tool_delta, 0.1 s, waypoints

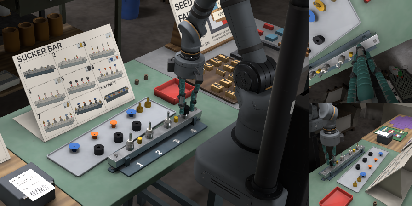R 155 960 1516, 0 100 0, 49 0 87, 32. Camera 1046, 3 53 85, 100 -5 0

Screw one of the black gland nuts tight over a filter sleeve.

R499501500499499555491
